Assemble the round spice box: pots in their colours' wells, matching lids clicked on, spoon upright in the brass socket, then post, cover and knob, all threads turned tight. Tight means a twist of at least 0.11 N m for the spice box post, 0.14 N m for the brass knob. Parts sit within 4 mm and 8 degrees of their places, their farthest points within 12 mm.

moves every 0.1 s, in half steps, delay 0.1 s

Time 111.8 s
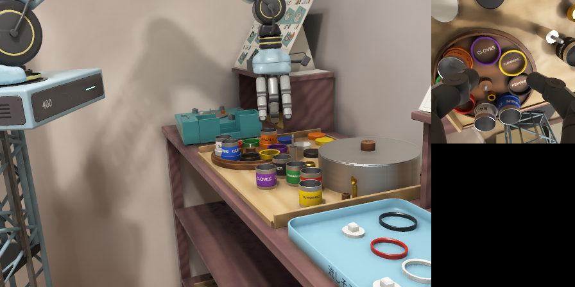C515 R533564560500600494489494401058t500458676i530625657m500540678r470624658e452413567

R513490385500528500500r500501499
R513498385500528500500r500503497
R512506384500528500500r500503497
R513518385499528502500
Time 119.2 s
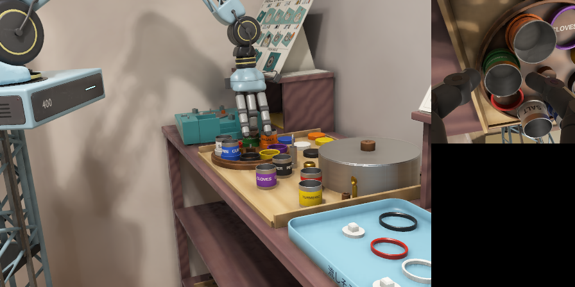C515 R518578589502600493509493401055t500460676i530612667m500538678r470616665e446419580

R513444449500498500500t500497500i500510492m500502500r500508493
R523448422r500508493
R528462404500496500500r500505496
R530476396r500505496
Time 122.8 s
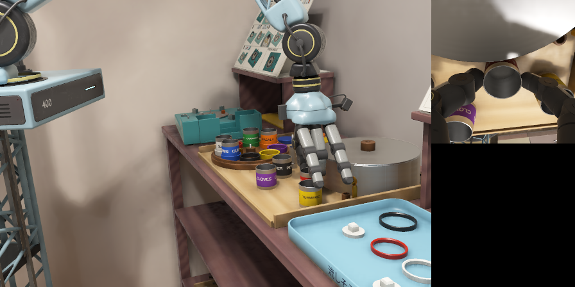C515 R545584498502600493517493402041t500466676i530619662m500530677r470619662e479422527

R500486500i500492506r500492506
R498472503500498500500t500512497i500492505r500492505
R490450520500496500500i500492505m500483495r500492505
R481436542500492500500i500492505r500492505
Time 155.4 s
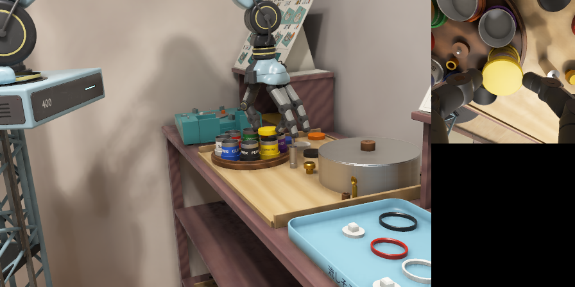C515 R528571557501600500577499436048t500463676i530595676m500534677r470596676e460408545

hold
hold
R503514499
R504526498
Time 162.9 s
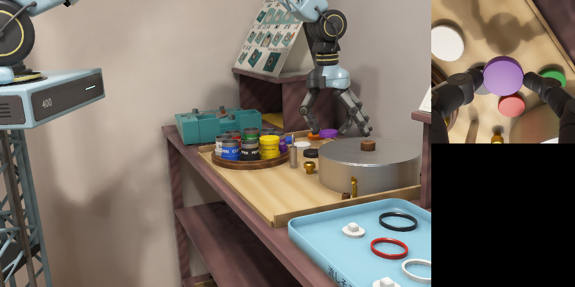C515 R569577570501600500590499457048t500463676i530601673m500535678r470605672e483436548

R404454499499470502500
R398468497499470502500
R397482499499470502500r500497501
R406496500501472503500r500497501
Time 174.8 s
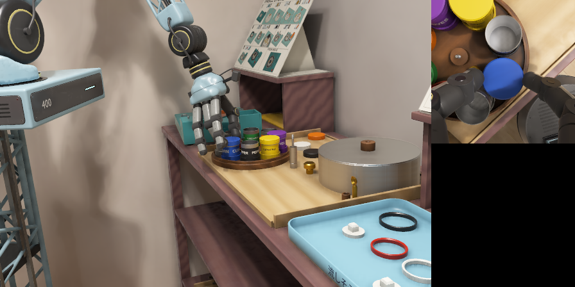C515 R501577560533592481450501413046t500464676i530597676m500534678r470594676e421414591

R500512500t500512497m500480494r500501500
R500516500t500520494i500500499m500469489r500502499
R500520500t500522493m500465487r500501500
R500522500t500523493i500499500
R499524502i500499501r500499501
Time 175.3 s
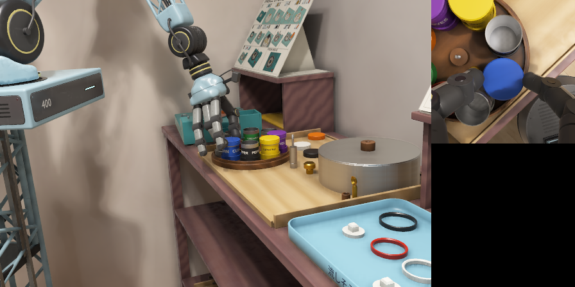C515 R501577560534592482450501413045t500464675i530596675m500533677r470596675e422414591

R497526501i500498501m500466489
R498526499
hold
hold
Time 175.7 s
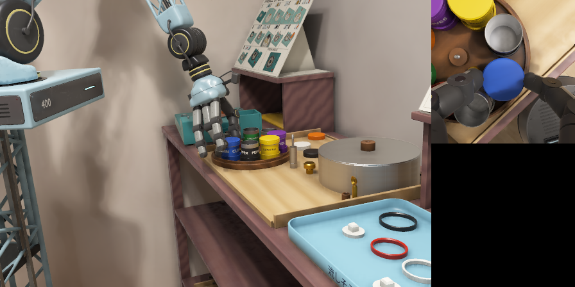C515 R501578560534592482450501413045t500465675i530595676m500533676r470595676e424414590

R500512500t500517496m500474493
R500502500t500506499m500491499
R499502502t500499500m500499500
Rm500499500
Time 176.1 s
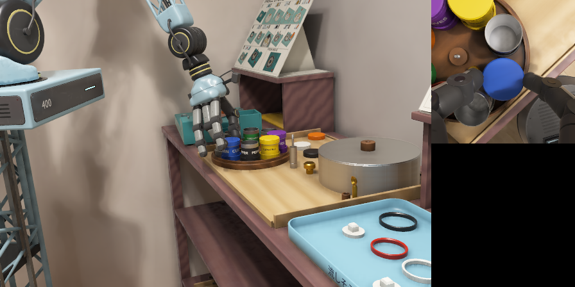C515 R501578560533592481450501413046t500464675i530594676m500534676r470595676e422414591

R500504500t500499500m500499500
Rm500500499
R500500500t500498500m500502500
R502488501t500498500
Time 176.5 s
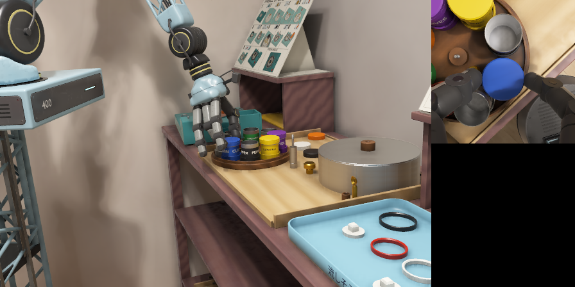C515 R501578560533593481450500413050t500462675i530594676m500535677r470595676e422415591

R507474500502500501500t500498500
R531456503504502505500
R561448505505504510500t500498500i500513494m500502500r500512494
R590452507508504514500t500497501i500520489m500503501r500517491
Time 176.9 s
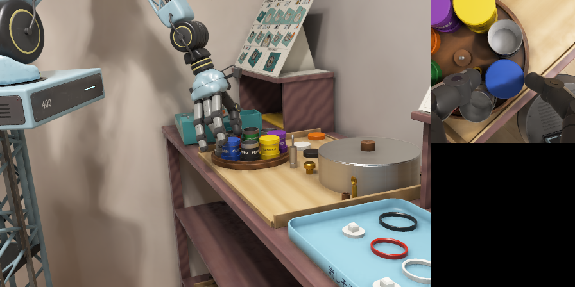C515 R503573560532593482450501414053t500461675i530594676m500537677r470595676e418414593

R607466506510504518500t500497501i500523486m500503501r500521487
R620482505512504519500i500517487m500503501r500516489
R621494508512504519500i500512491r500513490
R618508511513504517500t500499500i500507494r500509493e611558482
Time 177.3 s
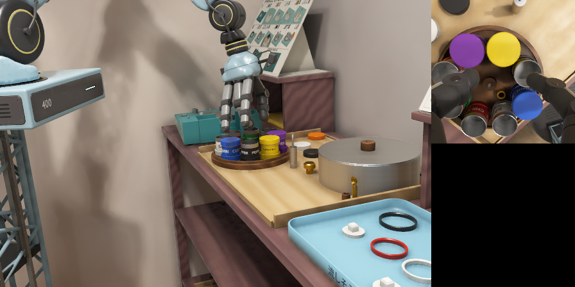C515 R521566561521597486447500415058t500458676i530615665m500539677r470613667e428421595

R617520510514504519500e616566477
R612536507514504516500r500503497
R603552506512504515500i500501499
R577570506510504511500
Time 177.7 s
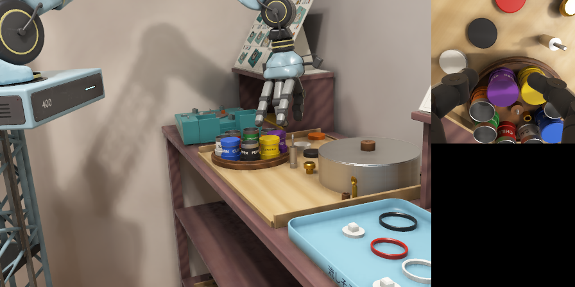C515 R547569564506600494444499417060t500457676i530624658m500541678r470624658e450434591

R552578504507502507500r500504497
R526566504
R508546503504500498500r500504496
R499522502r500501499
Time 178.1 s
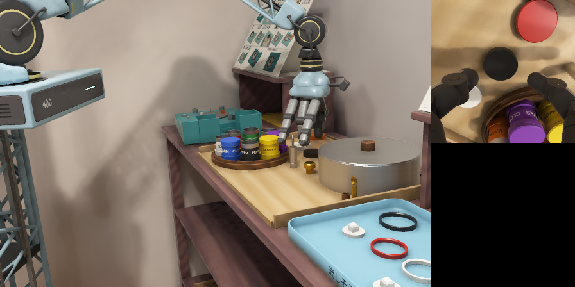C515 R559583565499600498443498418060t500457676i530624657m500541678r470624658e466449587

R498508499
hold
hold
R499512502e501512506
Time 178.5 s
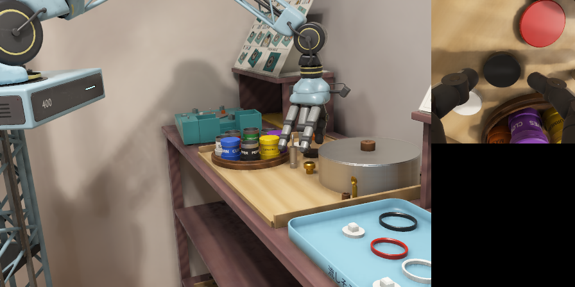C515 R559586565500600499443500418060t500457676i530624657m500541678r470625657e467450586

R499522502e506518506
R499526502e508518503
R501520498t500502500m500499500e507512500
R499514497t500505500m500495500e506508499
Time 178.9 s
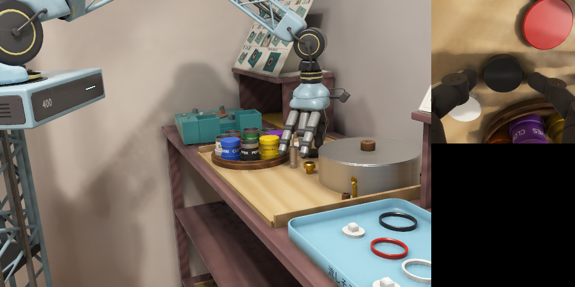C515 R559589565500600499443499418060t500457676i530624657m500541678r470625657e468452587

R500508500t500508500m500492500e503504499
Rt500510500m500489500e502504501
Rt500503500i500499501m500497500r500499501
Rt500507498i500495505m500492498r500494505
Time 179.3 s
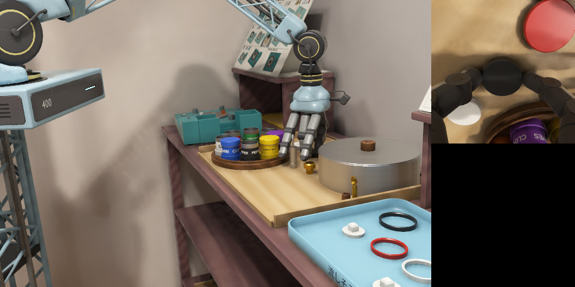C515 R559591565501600500443500418049t500462676i530624657m500534678r470625657e468453587

R497504498t500511497i500493506m500486496r500493506
Rt500512497i500493506r500493506
Rt500513498i500492506m500485497r500492506
R498500499t500512498i500492506r500492506
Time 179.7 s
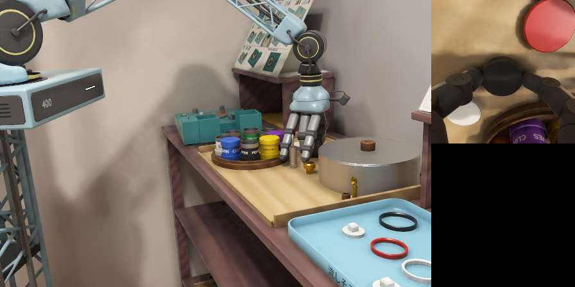C515 R559591565501600500443500418047t500462675i530618663m500533677r470618663e468453587

R498490499i500492506r500492506
R498474499i500492505m500485496r500492505
R496446500i500492505m500484496r500492505
R488422497500496500500r500493504
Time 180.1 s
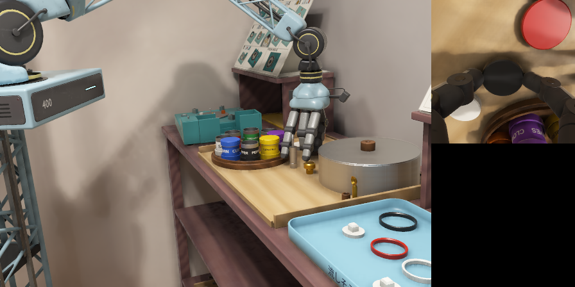C515 R559588565500600500443500418047t500464676i530608670m500534678r470608670e467452587

R472408492500490500500i500493504r500493504e461432494
R455408486501484503500e450422492
R434420482499478502500r500495503e443418490
R416438475499472502500e439414485
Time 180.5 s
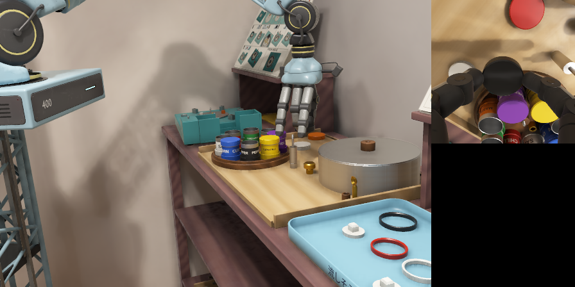C515 R552570563500600500450500414047t500464676i530601674m500534678r470601674e460438586

R402460471499466502500i500498501r500497501e438418482
R398478471499464502500e444426476
R395498472499464502500e452436475
R398512471499466502500i500498501r500498501e462446474
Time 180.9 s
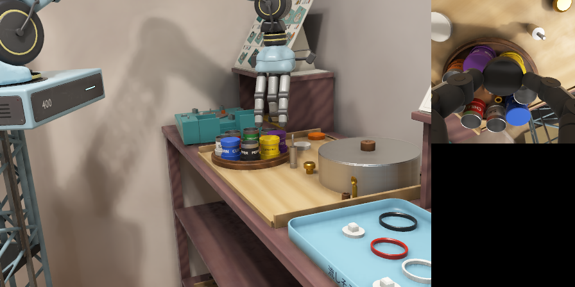C515 R535563558501600500468500405047t500464676i530599675m500534678r470597675e447421582

R412528475499470502500e479464477
R432538481499478502500e493482484
R460538489499488502500e507500493
R482530495499494502500e512508500
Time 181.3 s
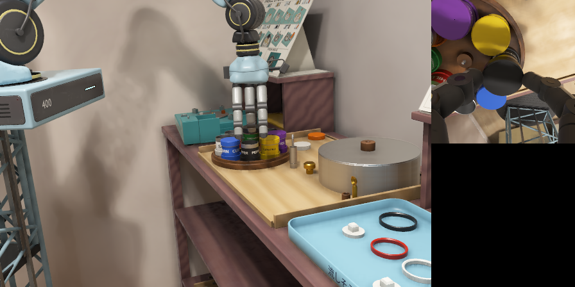C515 R516568553501600500490500400047t500464676i530598675m500534678r470596676e442413576

R495518497e511510502
Re506506502
hold
hold
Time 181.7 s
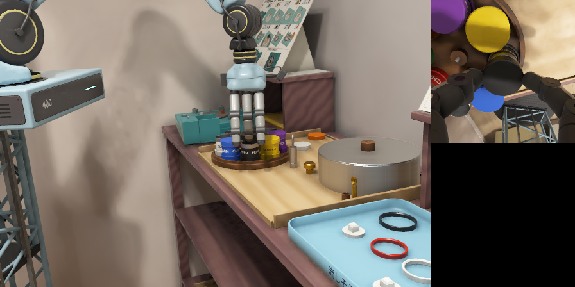C515 R515572552500600499492499400047t500464676i530598676m500534678r470595676e444414576

R500512500
R500524500
R501528498
R500522500
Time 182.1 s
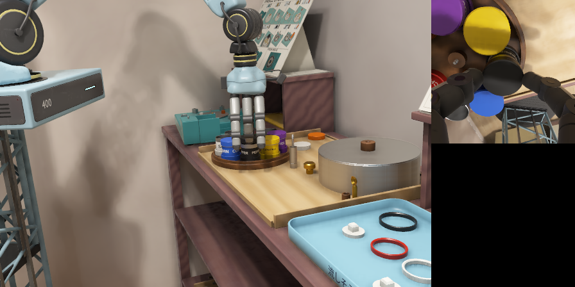C515 R515575552500600499492499400047t500464676i530598676m500534678r470595676e445415577

R500516500
R500510500
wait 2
R500512500t500516496i500501499m500475492r500501499
R500516500t500522494i500500499m500466488
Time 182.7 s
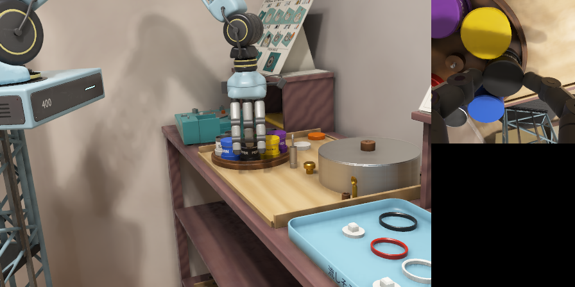C515 R515577552500600499492499400047t500464676i530598676m500534678r470595676e447417577

R500520500t500523493m500466487r500500499
R500522500i500498501m500466488
R498526499i500498501r500499500
R498528499
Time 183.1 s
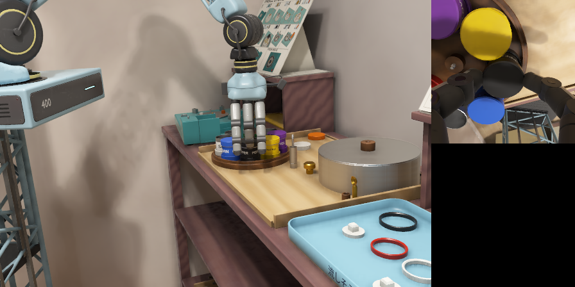C515 R515578553501600499492499400046t500465675i530597675m500534676r470595676e448417577

hold
hold
hold
R498512499t500511497m500482496
R498502499t500501500m500499500
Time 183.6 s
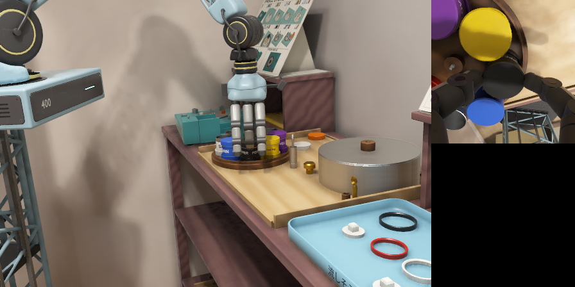C515 R515578552501600499491499400046t500465675i530596676m500534676r470595676e449418577

R498502499502500501500t500499500m500500501e498502503
Rm500501500e501502503
R500502500
R500502500t500499500i500502499m500501500r500502499
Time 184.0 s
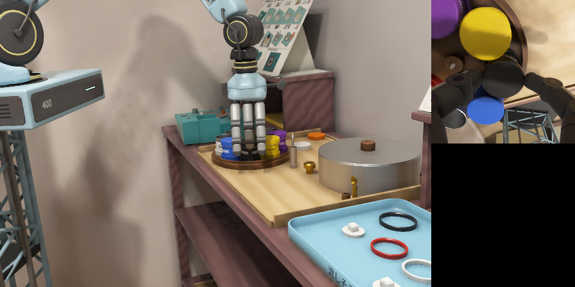C515 R515578552500600500492500400050t500462675i530596676m500535677r470595676e448418577

R500500500t500498500m500501500
R500490500t500497500m500501500
R503474502500496500500
R512456510500490500500t500499500
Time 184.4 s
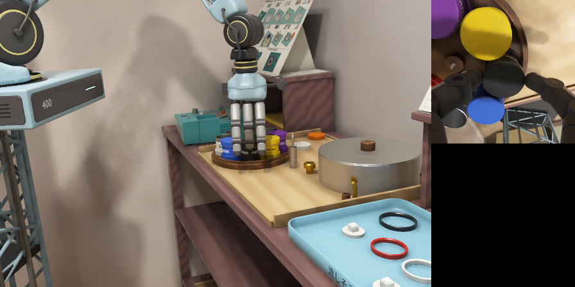C515 R515577552500600500492500400052t500461675i530597675m500537676r470596675e448417577

R523446519500480500500t500498500i500508496m500502500r500508496
R534450529500472500500t500497501i500517490m500503501r500518490
R544460535500466500500i500520488r500517490
R548474537500462500500i500518488r500518488
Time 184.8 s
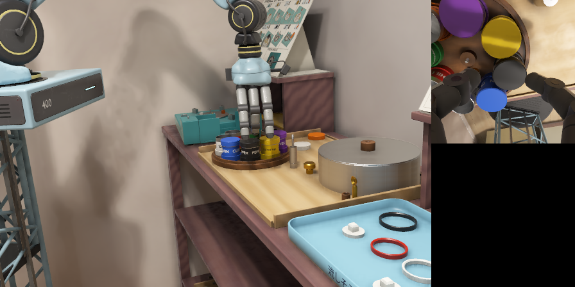C515 R519568556500600500504500400056t500459675i530604672m500538677r470603671e443413576

R548486537500462500500i500512491m500502501r500513491
R548494537500462500500t500499500i500507494r500508494
R546498539500462500500r500505496
R546504539501462498500i500504496
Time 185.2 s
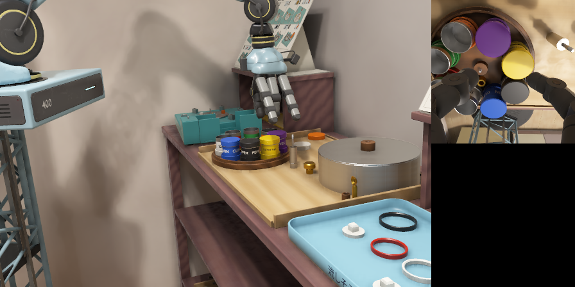C515 R529564564500600499531499405060t500457676i530622660m500541678r470622659e446415575

R546508539501462498500
R546512539501462498500e529528506
R546518539500462500500
R546524539500462500500
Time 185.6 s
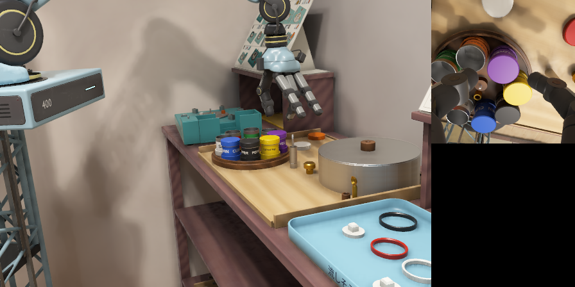C515 R539565572501600500556499417061t500457676i530622660m500541678r470625657e451419576

R548530537503462499500
R548538537503462499500
R546548536501464498500
R539560532501470498500
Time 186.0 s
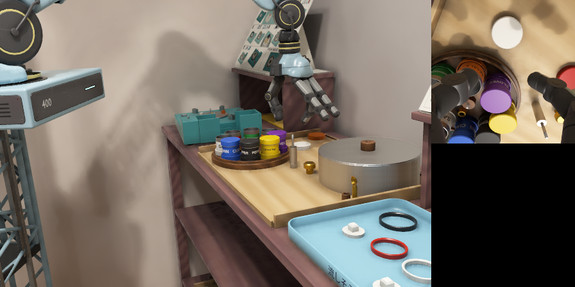C515 R547570579500600500574500432061t500457676i530622660m500541678r470625657e459428577

R531566526501476498500
R518556513501486498500
R507538507501494498500
R500518500
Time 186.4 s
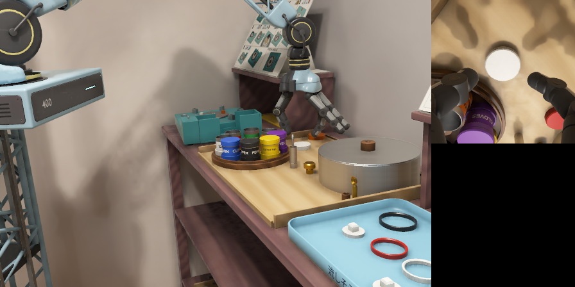C515 R555583586500600500586500450061t500457676i530622660m500541678r470625657e467438578

hold
hold
hold
hold
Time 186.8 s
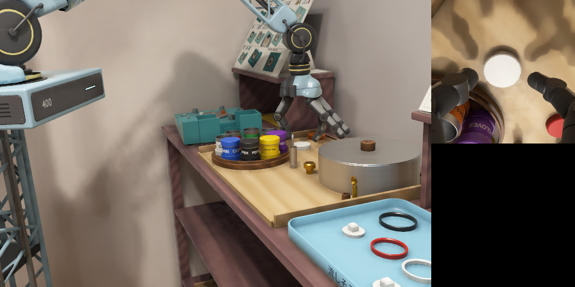C515 R555586586501600500587499450061t500457676i530622660m500541678r470625657e468440578

R500510500
R500522500
R498526499e506520509
R498522499t500501500i500503497m500498500
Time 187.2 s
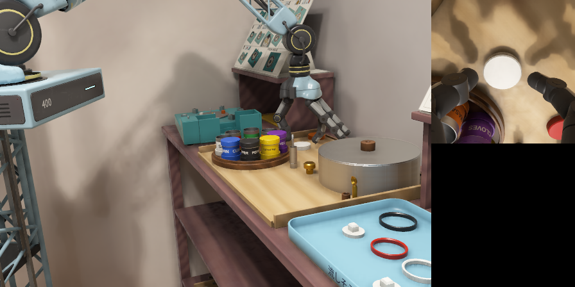C515 R555587586501600500587499450061t500457676i530622660m500541678r470625657e469441578

R498514499t500505500m500495500
R501508498t500508500m500492500
Rt500511500m500489500
Rt500504499i500503497m500494499r500499501
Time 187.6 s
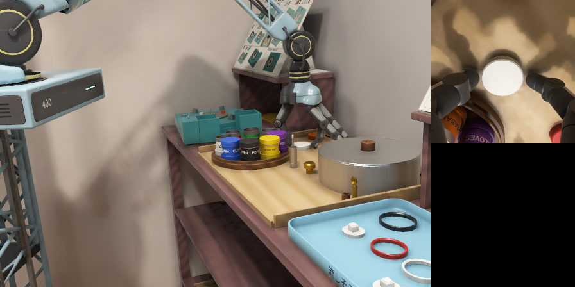C515 R555591586501600500587499450057t500458676i530621660m500539678r470625657e470443579

Rt500507498i500499500m500489497r500495504
Rt500510497i500496504m500483495r500493506
Rt500510498i500493505m500484496r500493506
Rt500511498i500494504r500492506
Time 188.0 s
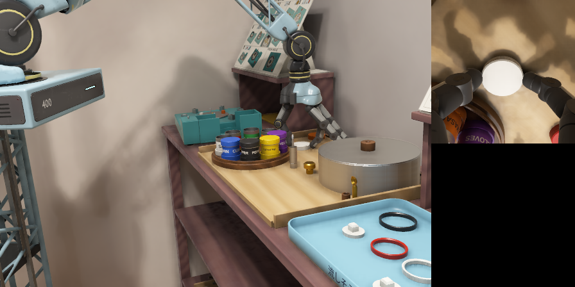C515 R555591586501600500587499450048t500462675i530617664m500534677r470621660e470443579

R500500500i500493505r500492506
R500488500i500492505r500492506
R500472500500498500500i500492505r500492505
R497448498500492500500r500492505
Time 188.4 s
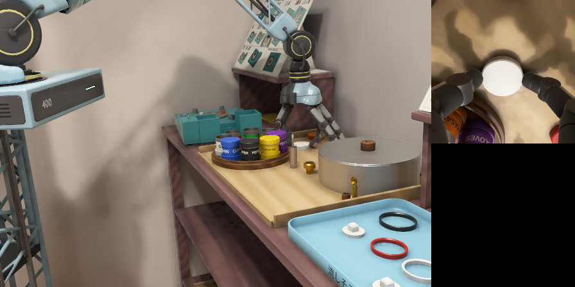C515 R555591586501600500587499450047t500463675i530609669m500533677r470612667e469443579

R490436496500484500500i500494503
R484434495500474500500i500495503r500494503
R480442494500466500500
R477454495500462500500i500496502r500495503
